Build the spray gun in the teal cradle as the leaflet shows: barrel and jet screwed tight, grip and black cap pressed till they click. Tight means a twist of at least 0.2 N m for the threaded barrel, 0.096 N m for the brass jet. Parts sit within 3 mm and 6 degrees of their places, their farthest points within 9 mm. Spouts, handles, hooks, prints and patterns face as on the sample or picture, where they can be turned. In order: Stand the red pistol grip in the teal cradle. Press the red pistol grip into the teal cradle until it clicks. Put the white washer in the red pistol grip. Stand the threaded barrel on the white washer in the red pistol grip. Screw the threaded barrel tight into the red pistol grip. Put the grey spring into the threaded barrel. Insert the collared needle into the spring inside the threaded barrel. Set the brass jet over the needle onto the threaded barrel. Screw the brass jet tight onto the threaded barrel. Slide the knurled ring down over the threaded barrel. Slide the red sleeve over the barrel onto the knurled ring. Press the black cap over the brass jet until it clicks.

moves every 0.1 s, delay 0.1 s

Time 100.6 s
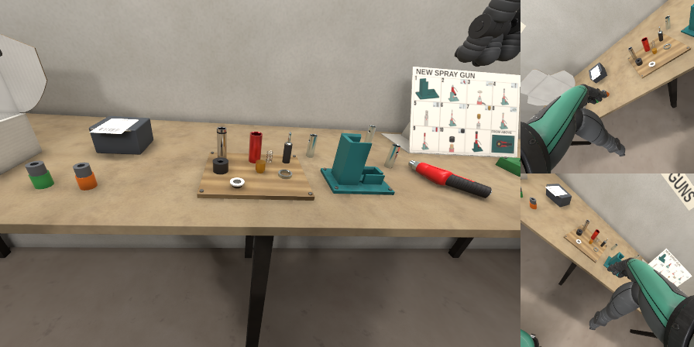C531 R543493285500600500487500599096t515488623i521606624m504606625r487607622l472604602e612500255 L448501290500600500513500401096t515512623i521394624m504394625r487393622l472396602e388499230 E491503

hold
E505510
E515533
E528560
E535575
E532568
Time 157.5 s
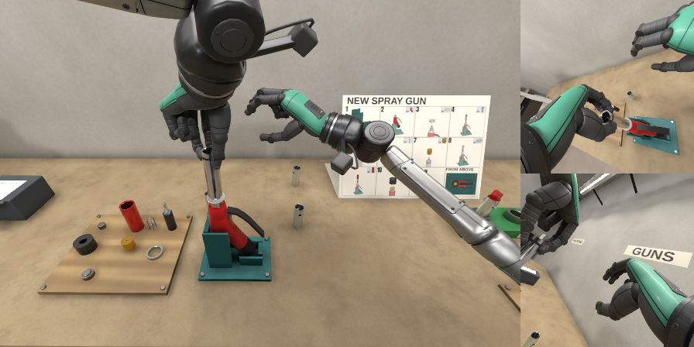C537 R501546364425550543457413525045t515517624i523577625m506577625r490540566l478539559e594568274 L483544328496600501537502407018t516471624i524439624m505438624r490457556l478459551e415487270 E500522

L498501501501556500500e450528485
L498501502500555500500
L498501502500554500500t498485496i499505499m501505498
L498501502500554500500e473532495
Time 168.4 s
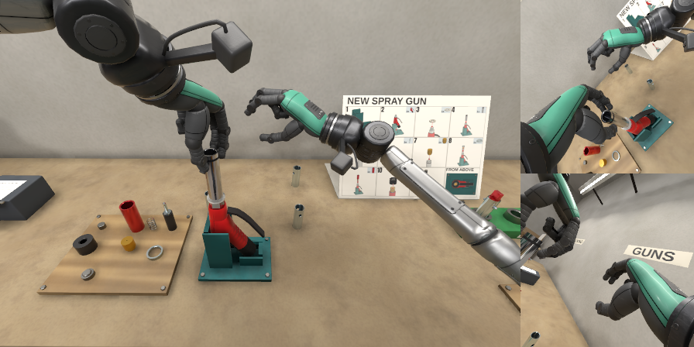C537 R501547364425550543457413525045t515517624i523577625m506577625r490540566l478539559e594568273 L483545328501600499491499400030t515476624i524431625m507430625r490460566l479461560e403493265 E500522

L501499500500444501500
L501500500500445501500
L501500500500445501500
L501500499499444501500e552490515
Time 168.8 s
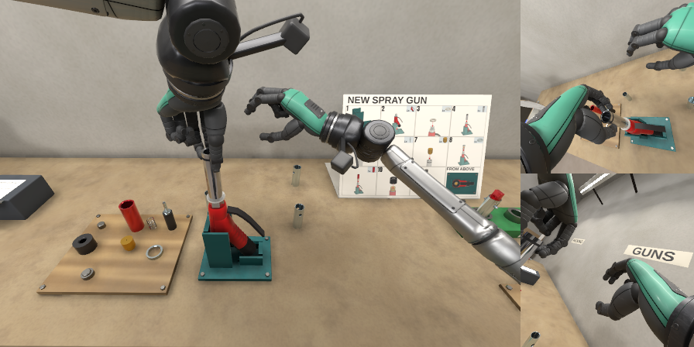C537 R501546364425550543457413525045t515517624i523577625m506577625r490540566l478539559e594568273 L483545328501600501564500423030t515476624i524431625m507430625r490460566l479461560e421486272 E500522

L501500498499444500500e551493512
L501499499499445500500
L501500499499446500500t500499500i500502500m500501500e539508514
L500500500499452501500t500496500i500505500m500504500
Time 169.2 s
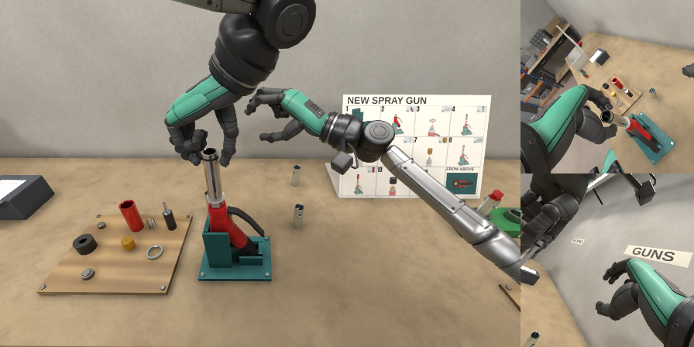C537 R501546364425550543457413525045t515517624i523577625m506577625r490540566l478539559e594568273 L483545328501600500600499501029t515475624i524431625m507431625r490460566l479461560e440485277 E500522

L500500499499462501500i500505500
L500500499500477500500i500505500m500504500
Lt500497501i500501500m500504501
L500500499500509500500m500504501e498495496
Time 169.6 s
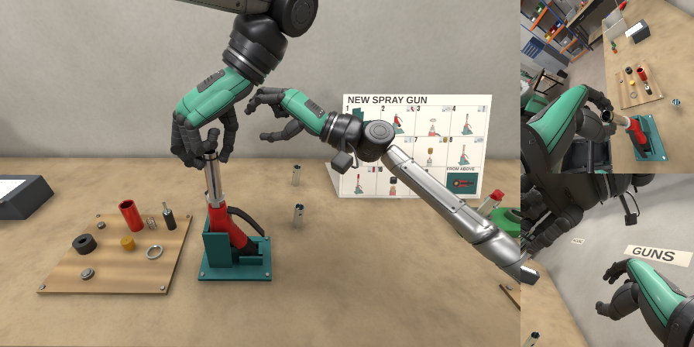C537 R501546364425550543456413525045t515517624i523577625m506577625r490540566l478539559e594568273 L483545328500600500596500529022t515472624i524435626m507435625r490460566l479461560e445488280 E500522

L501500499500524500500t500499500i500502500m500501500
L500499500500538500500t501493498i499506499m499503498r500500499l500500499
L500499500500548500500t501486495i499510497m499506496r500500497l500500497e472489487
L500499500500554500500t501483494i498510496m499508496l501500497
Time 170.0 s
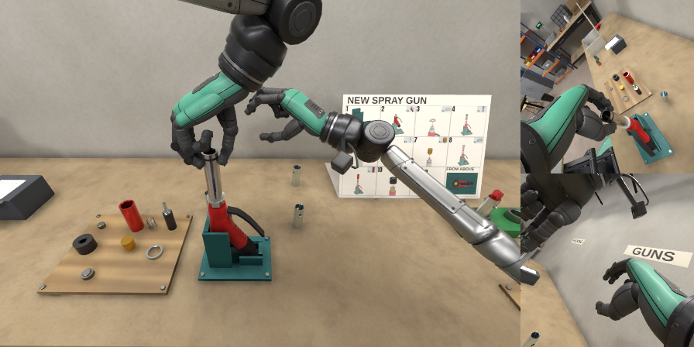C537 R501546364425550543457413525045t515517624i523577625m506577625r490540566l478539559e594568273 L483545328500600500598500481018t515470624i524436626m506437625r490460565l479461559e438485276 E500522

L500499500501555500500m500507497r500500497e458495485
L500498500501555500500t501483494i499510497m500508497r500500497l501499497
L499498500500554500500t502483495e451506484
L499499501500554500500r500500497
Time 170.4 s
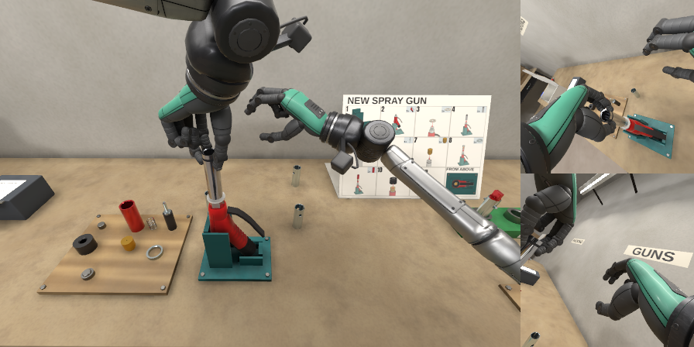C537 R502546364425550543457413525045t515517624i523577625m506577625r490540566l478539559e594568273 L483546328500600500547500412017t515470624i524438625m506438624r490460561l479460555e420485271 E500522

L499499501500555500500r500500497l500500498
L499499501500555500500e453527487
L499499501501554500500m500507498r500499497l500500498
L499500501501553500500
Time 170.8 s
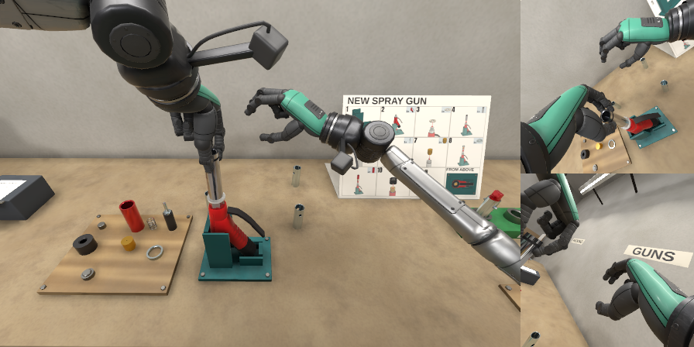C537 R502547364425550543457413525045t515517624i523577625m506577625r490540566l478539559e594568273 L483546328500600500480500402017t516470624i525438625m506438625r490460558l479460553e401496266 E500522

L499500502500553500500e476531497
L499500502499552500500t500482494r499499499l500499499
L499501502499552500500
L499501502499553499500
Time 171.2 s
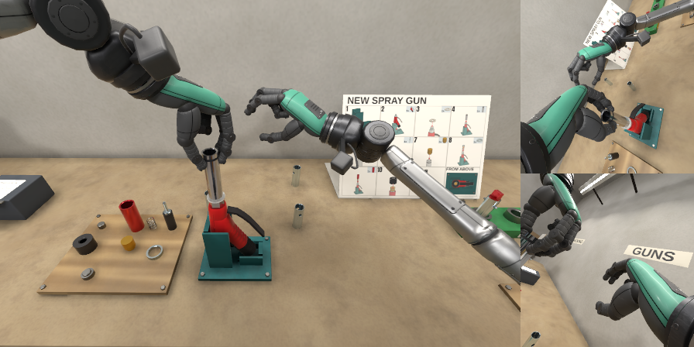C537 R501546364425550543457413525045t515517624i523577625m506577625r490540566l478539559e594568273 L483545328499600501419499442017t516470624i525438625m506438625r490458557l478459552e394507267 E500522

L499501501499554499500m500506497r500498499l500499499e512519522
L500501501499555500500
L500501501499556500500
L501502501498556500500t499484495i497512497e539509533
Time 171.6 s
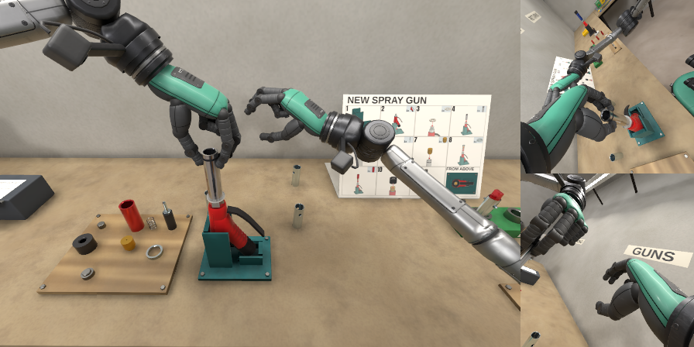C537 R501546364425550543457413525045t515517624i523577625m506577625r490540566l478539559e594568274 L483545328500600502401500516017t516469624i525436625m506437625r490457556l478458551e402514277 E500522

L501502500498555500500
L501501500499550501500
L501501500499542501500e540500520
L500501500498528501500
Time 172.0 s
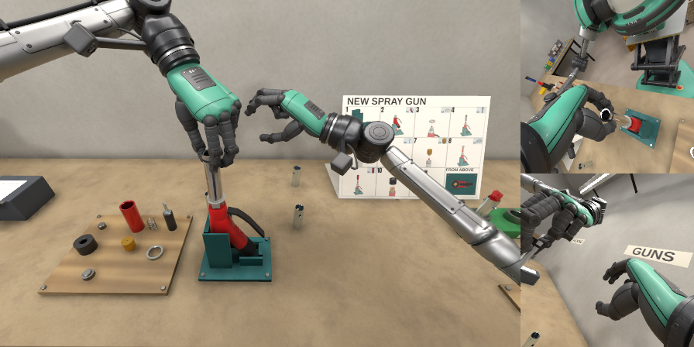C537 R501547364425550543457413525045t515517624i523577625m506577625r490540566l478539559e594568273 L483545329501600501435500576017t516469624i524436626m506437625r490457556l478458551e418516288 E500522

L500501500498513501500
hold
hold
Lt499485495
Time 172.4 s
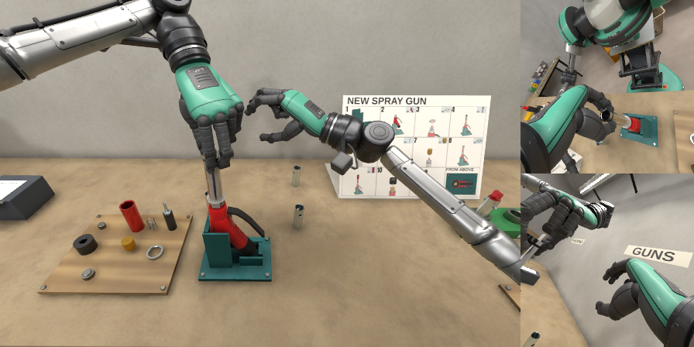C537 R501547364425550543457413525045t515517624i523577625m506577625r490540566l478539559e594568274 L483545329501600500444500583017t515469624i524437626m506437625r490457556l478458551e421516289 E500522

Lt499493498i499505498m500504499
Lt501500500i500499500m500500501
Lt500501500m500499500
Lt500502500i500499500m500498499
Lt500502500i500498500m500498499
Lt500503500i500497500m500497500
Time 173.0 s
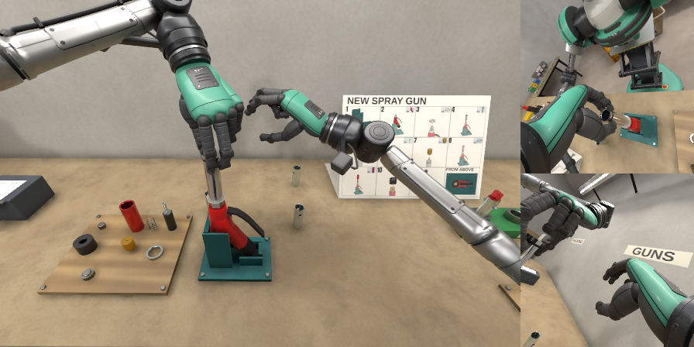C537 R501547364425550543457413525045t515517624i523577625m506577625r490540566l478539559e594568273 L483545329501600500444500583021t516471624i525434626m506435625r490457556l478458551e421516289 E500522

Lt500504500i499494499m500495500r500501502l500501501
Li499496499m500496500r500502506l501502505
Lt499503500i499498499m500498500r500502504l500501504
Lr500502507l500501503
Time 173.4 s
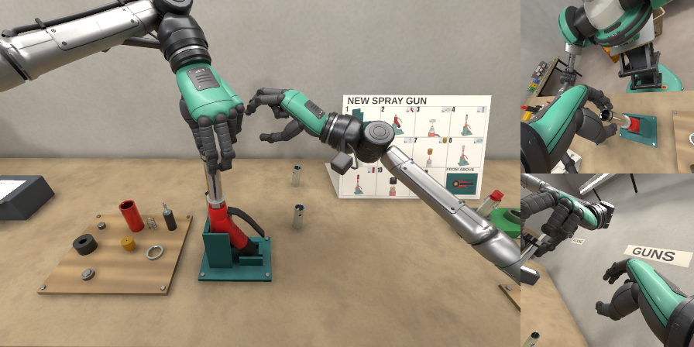C537 R501547364425550543457413525045t515517624i523577625m506577625r490540566l478539559e594568273 L483545329500600500444500583030t516475624i524429625m506430625r490458559l478460554e422516289 E500522

L500500499500492500500i500501500l501502503
L500500499500479500500r500501505l501502503
L499499500501465500500r500500502e467498484
L499499500501453500500
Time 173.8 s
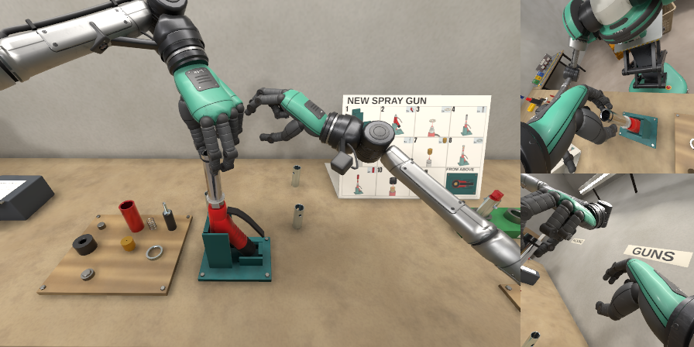C537 R501547364425550543457413525045t515517624i523577625m506577625r490540566l478539559e594568273 L483546328500600500429500570031t515476624i524430625m506430625r490460565l479462557e414516286 E500522

L499499500500447500500l500499501e457495472
L499499500500445499500
L500499500501445499500e467487468
L500498499501445499500l500500501
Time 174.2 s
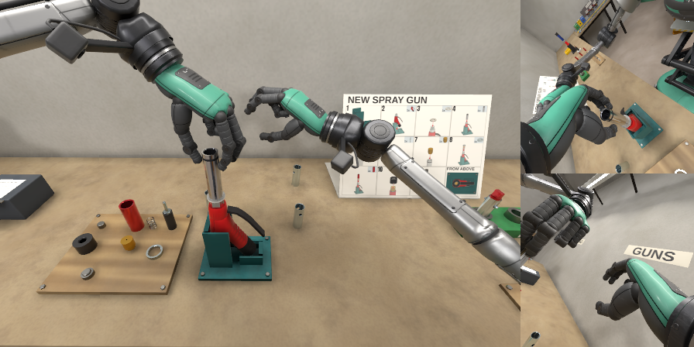C537 R501546364425550543456413525045t515517624i523577625m506577625r490540566l478539559e594568273 L483545328499600500400499503031t515476624i524430625m506430625r490460566l478461559e399512274 E500522

L500497498501446499500
L500499499500446499500e492478479
L501499500500447499500
L501499499500448500500
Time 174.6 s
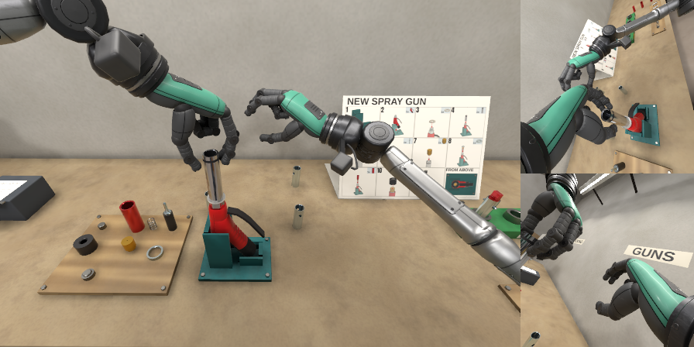C537 R501547364425550543457413525045t515517624i523577625m506577625r490540566l478539559e594568274 L483546328500600499427500432031t515476624i524430625m506430625r490460566l478461559e395504265 E500522

L502498499501447500500e521467498
L501498499501446500500
L501499500500445500500e540466509
L501499500500444501500e544477518
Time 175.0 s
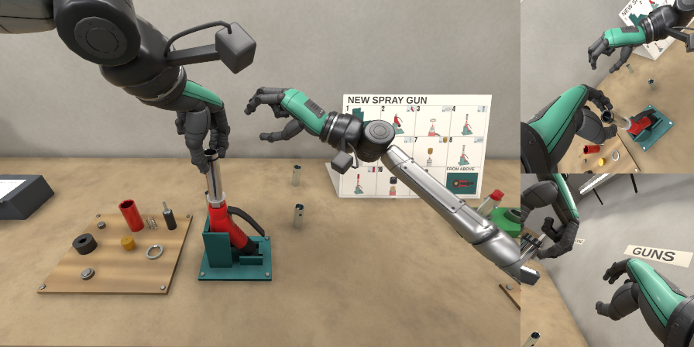C537 R501546364425550543457413525045t515517624i523577625m506577625r490540566l478539559e594568273 L483545328501600500493500400031t515476624i524430625m506430625r490460566l478461559e405491266 E500522

L501499500500444501500
L501501499499445501500
L501500499499445500500e553486514
L501500499499445500500e553490512
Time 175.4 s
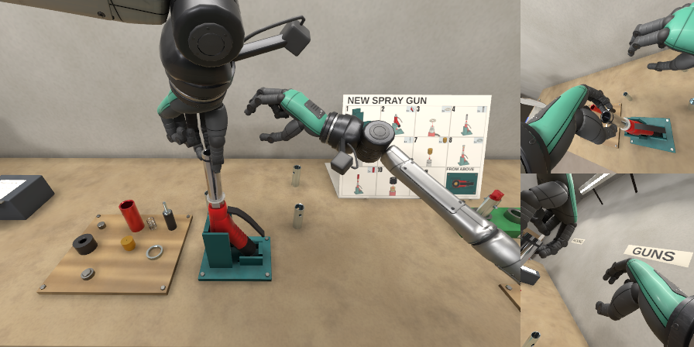C537 R501547364425550543457413525045t515517624i523577625m506577625r490540566l478539559e594568273 L483546328501600500573499432031t515476624i524430625m506430625r490460566l478461559e425485273 E500522

L501499499499444501500
L501500499499445501500e542507515
L501500499499449500500t500496500i500504500m500504500
L500500499499458500500
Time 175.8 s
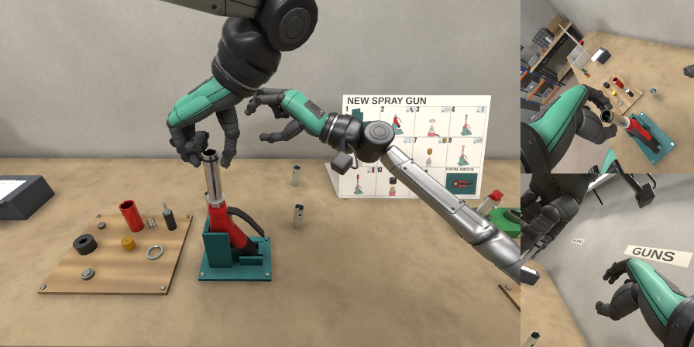C537 R501547364425550543457413525045t515517624i523577625m506577625r490540566l478539559e594568273 L483545328500600500600500502030t515475624i524431625m506431625r490460566l478461559e441487278 E500522

L500500499500470500500i500504500m500504500e515508507
L500500500500485500500t500497500i500504500m500504500
L500500500500502500500i500499500m500504500
L500500499500519500500t500497500i500499500m501500500
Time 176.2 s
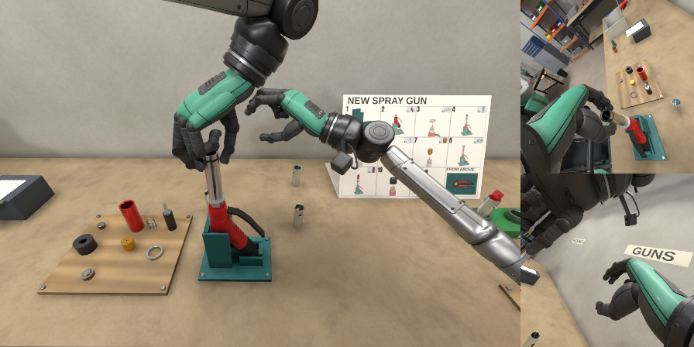C537 R501547364425550543457413525045t515517624i523577625m506577625r490540566l478539559e594568273 L483546328500600500596500527021t515471624i524435625m506435625r490460566l478461559e445489280 E500522

L500499499500533500500t500497500m500499500e484490491
L500499500500545500500t500497500
L500499500500552500500t500496499i500503500m500504499e468489485
L499499500501554500500t500490497i499506499m500509497r500500498l501499498
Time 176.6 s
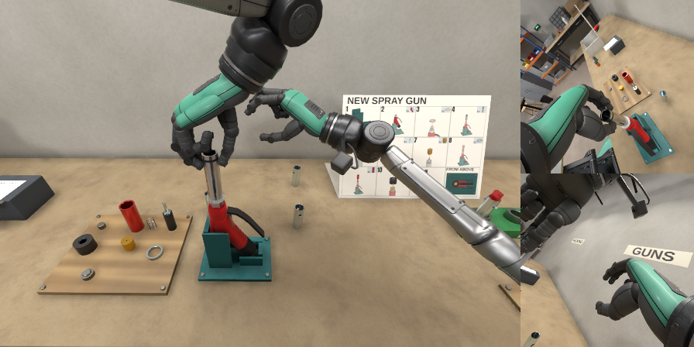C537 R501547364425550543457413525045t515517624i523577625m506577625r490540566l478539559e594568273 L483546328500600500598500478021t515470624i524433625m506434626r490460566l478461559e436485276 E500522

L499499500501554500500t501484495i499509498m500511496r500500497l501499497e456497484
L499499500500555500500
L499499500500555500500t501482494m500510496r500500497l501500498
L499500501500554500500r500500497l500500498e449519486
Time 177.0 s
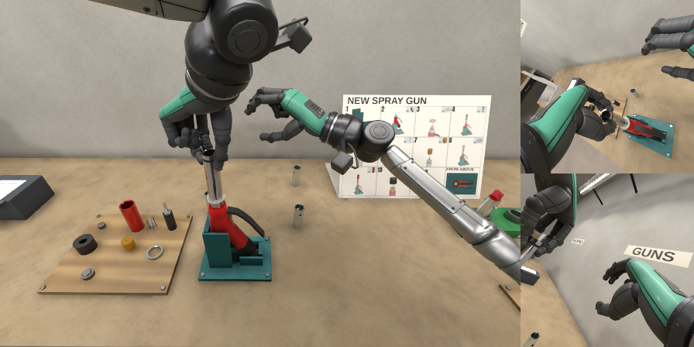C537 R502546364425550543457413525045t515517624i523577625m506577625r490540566l478539559e594568274 L483546328500600500553500415018t516469624i524437625m506437625r490460563l479460557e416487271 E500522

L499499501501554500500l500500498
L499499501501555500500m499509497r500500497l500500498
L499500502500554500500t500482494l500499498e463532490
L499500502500553500500
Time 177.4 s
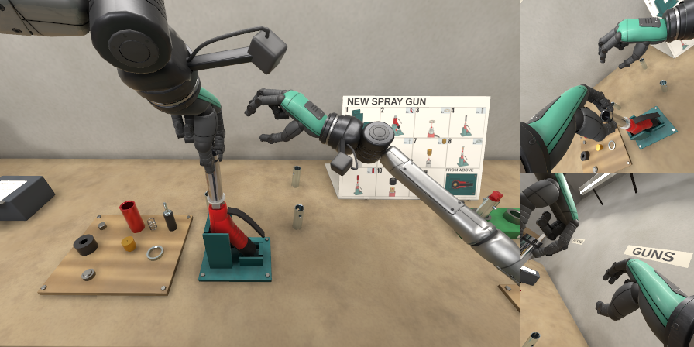C537 R502547364425550543457413525045t515517624i523577625m506577625r490540566l478539559e594568274 L483546328500600500478500403017t516469624i524437625m506437625r490460560l479460554e399498266 E500522

L499501502500552500500r500499498l500499498
L499501503499552500500e491526507
L499501503499552500500
L499501503499554499500t498482494r500499499l500499499
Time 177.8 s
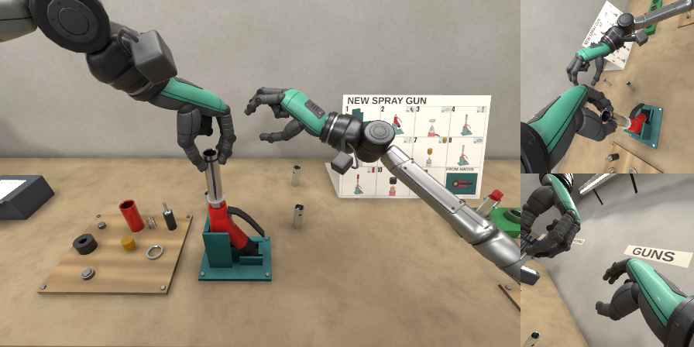C537 R501546364425550543456413525045t515517624i523577625m506577625r490540566l478539559e594568274 L483545328499600501417500444017t518469624i524437625m506438625r490459558l478459552e394508268 E500522

L500502502499555499500e518519527
L500502502498555500500
L501502502498555500500t496483495i499508498r499499499
L501502501498556500500e542508532
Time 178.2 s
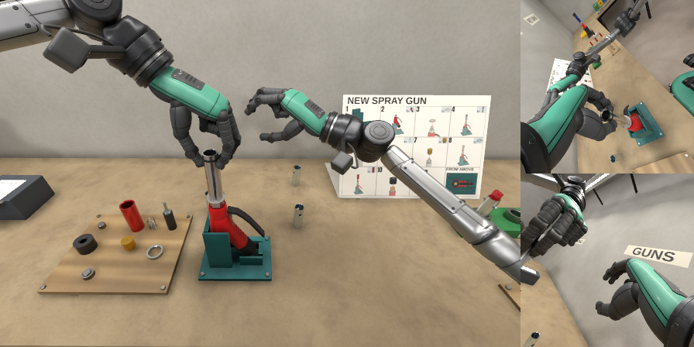C537 R502546364425550543456413525045t515517624i523577625m506577625r490540566l478539559e594568274 L483545328500600501402499518017t518468624i524435625m506437625r490459557l478458551e404515280 E500522

L501502500499553500500
L502502500499545501500e542499522
L502502500498534501500
L501501500498519501500
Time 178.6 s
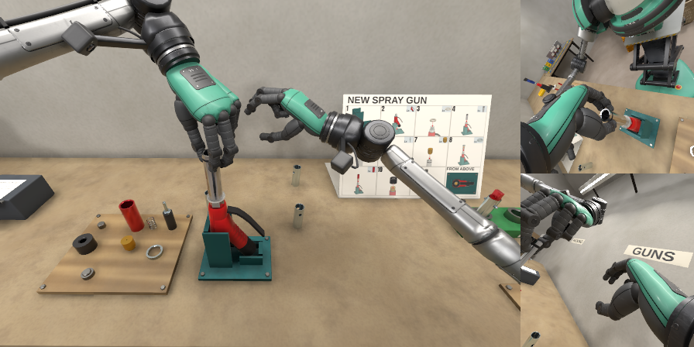C537 R502546364425550543457413525045t515517624i523577625m506577625r490540566l478539559e594568274 L483545329501600501439499579017t517468624i524436625m506437626r490458556l478458551e419516288 E500522

L501502500t496484494i498507498m500510496r500499499
hold
hold
Lt498489497i499505499m500507498
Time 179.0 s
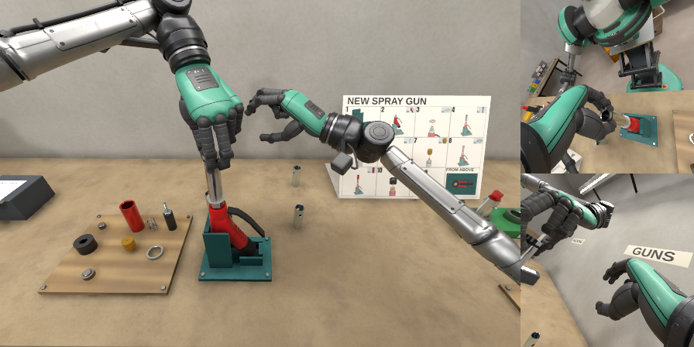C537 R502547364425550543456413525045t515517624i523577625m506577625r490540566l478539559e594568274 L483546329501600501444500583017t516468624i524436625m506437626r490457556l478458551e421516289 E500522

Lt500497500i500501500m500502500
Lt500501500i500499500m500499500
Lt500501500i500498500m500499500
Lt500502500i500498500m500498500
Lt500502500i500498500m500497500
